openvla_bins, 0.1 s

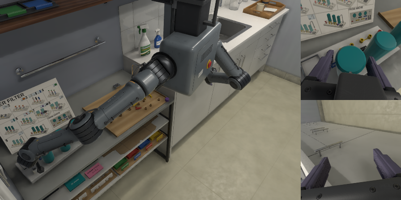R 488 -172 1819, 43 16 89, -36 93 1, 94. L -558 237 1208, -15 -7 99, 98 -12 15, 74. Base. Camera 1118, 0 -76 -65

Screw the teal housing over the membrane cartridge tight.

128 128 128 128 128 128 255 128 120 121 128 128 128 202 128 128 128
